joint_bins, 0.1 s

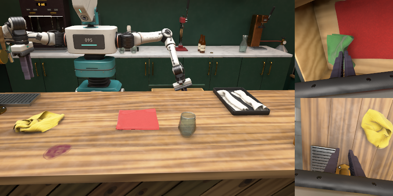R joints 105 37 -86 81 100 -105 -49, 516 -220 1111, 0 0 -100, 100 7 0, 29. L joints 81 123 -125 105 54 -47 8, 92 684 791, -3 36 -93, 7 -93 -36, 4. Torso joints 400. Base. Camera 1569 420 1463, -91 -2 -40, -3 100 1

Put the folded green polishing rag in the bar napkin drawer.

128 128 128 128 128 128 128 57 132 127 120 133 111 124 144 11 128 128 128 128
